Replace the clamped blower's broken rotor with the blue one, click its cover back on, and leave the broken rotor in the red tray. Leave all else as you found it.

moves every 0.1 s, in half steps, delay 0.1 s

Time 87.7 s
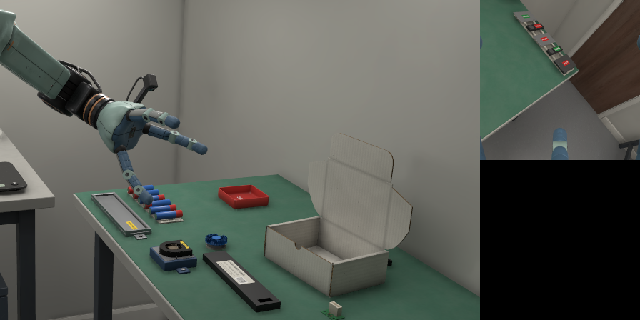C517 R478596568582529451449496414142t500418647i571541647m429541647e397542526

hold
B501501500
B503505500
B506510500
B510515500
B513520500
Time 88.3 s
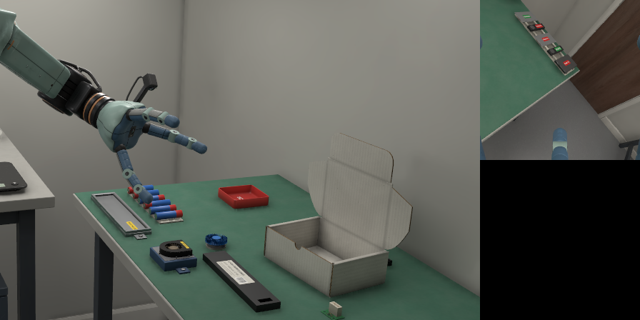C517 R478595571582529451449497414142t500418647i571541647m429541647e396542530

B516524500
B518528501
B520532501
B522534500
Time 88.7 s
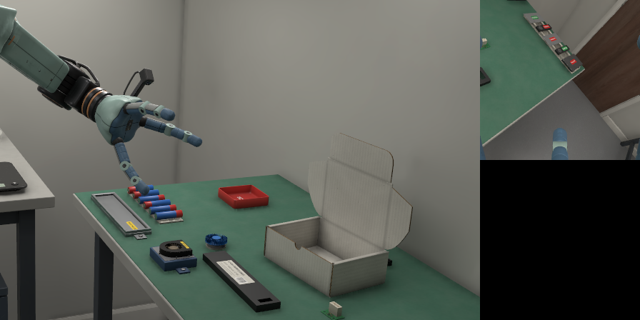C517 R475595582582529451449497414142t500418647i571541647m429541647e394542540

B524535500
B524536500
B524537501
B523537501
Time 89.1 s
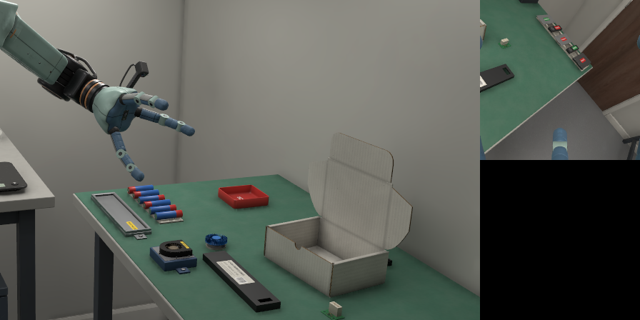C517 R471596603582529451449496414142t500418647i571541647m429541647e389542562

B523535500
B522534500
B521532500
B519529501
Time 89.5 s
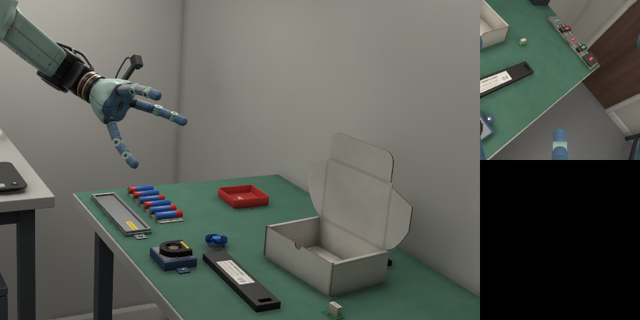C517 R466596621582529451450496414142t500418647i571541647m429541647e385542580

B516525501
B514521500
B511517500
B508512500
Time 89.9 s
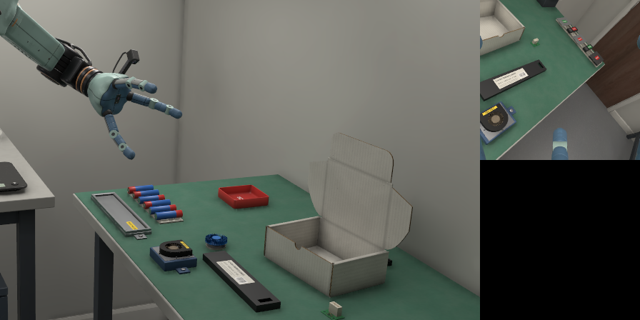C517 R463595633582529451450496414142t500418647i571541647m429541647e382542591

B505507500
hold
hold
hold
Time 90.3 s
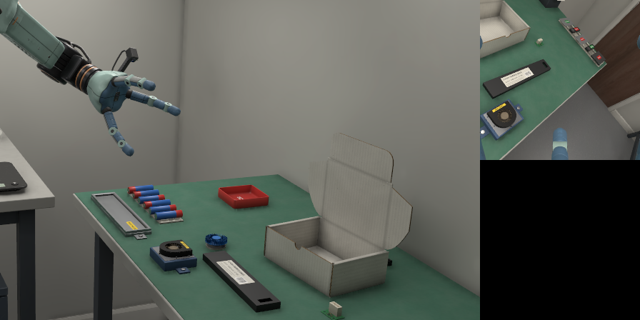C517 R463596636582529451450496414142t500418647i571541647m429541647e382542593

hold
hold
R511506498511510495500t500508500i493496500m507496500
R522512496520520489500t500512500i490494500m510494500
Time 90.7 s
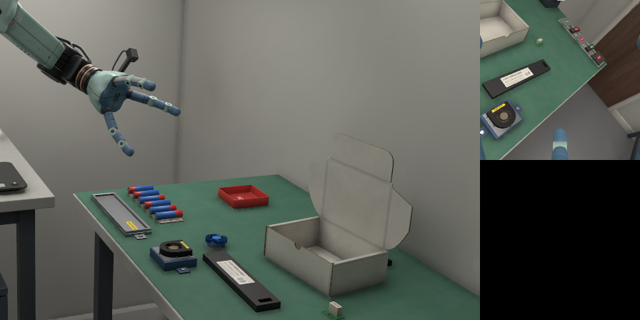C517 R463596636582529451449497414142t500418647i571541647m429541647e382542594

R528516495526526487500t500511500i490494500m510494500
R525518496530530485500t500509499i491495499m509495499
R522520496534534482500t500506500i491495500m509495500
R522524496538540480500t500505500i490495500m510495500
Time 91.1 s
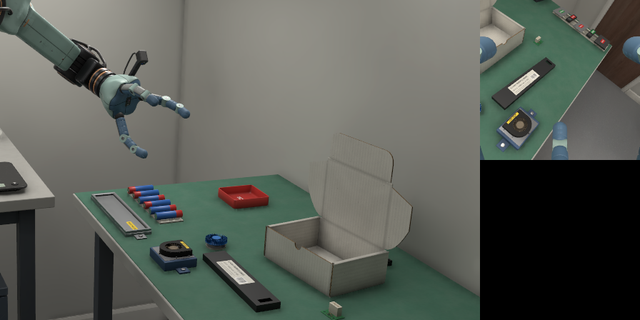C517 R468599634575532442436517425121t500431647i559534647m441534647e384543600

R521526498539542479500t500505500i490494500m510494500
R517528497540546477500t500507500i490494500m510494500
R514530498544550475500t500508500i490494500m510494500
R513530499544550472500t500508500i490494500m510494500
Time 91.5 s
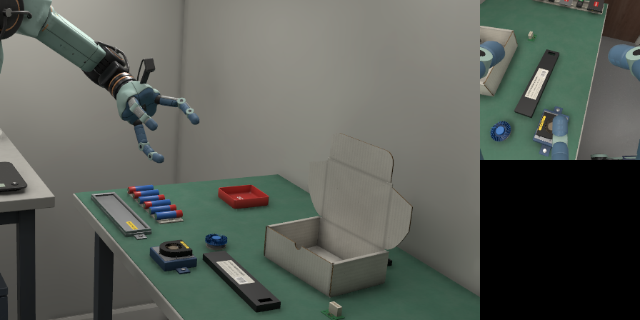C517 R472605633558542430421550464095t500439647i546527647m454527647e392546611

R513530499542552471500t500508500i491495500m509495500
R510528500541552473500t500508500i496498500m504498500
R510528500539554471500t500509500i497498500m503498500
R508526499538554470500t500510500
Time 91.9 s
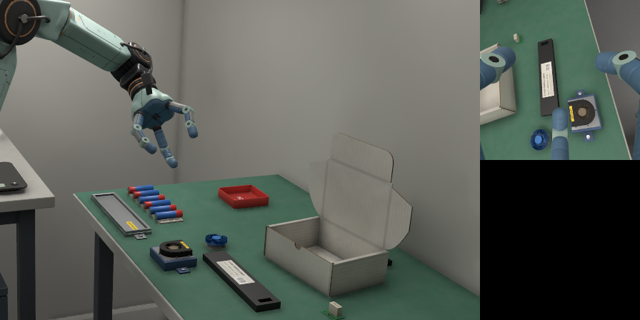C517 R474612633542553426428568509077t500448647i538522647m462522647e396548615

R508526499535556471500t500507499i488493497m512493497
R507526497535558471500t500504500i499500500m501500500
R506528499532558471500i501501500m499501500
R506526499532560471500
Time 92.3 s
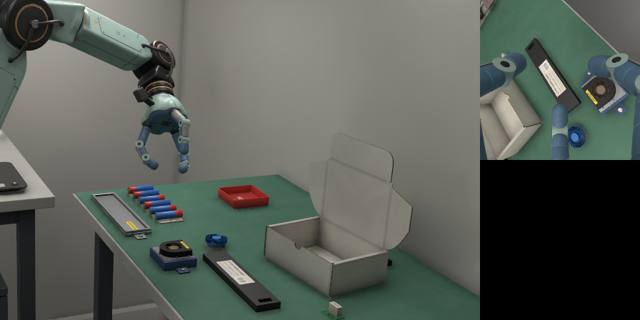C517 R475619632522568430462572558062t500458646i532519646m468519646e403551618

R506526499529560472500
R507526497527564472500
R505526496526564474500
R504528498526564474500
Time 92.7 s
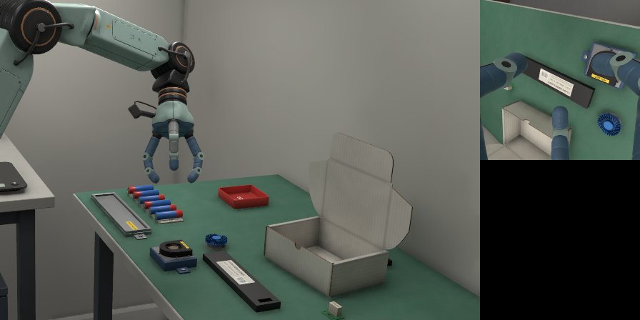C517 R476625632506579439510560579067t500458647i536521646m464521646e406553618

R504528498523564474500
R504528498522566476500
R504528498520568478500
R502528497518568478500
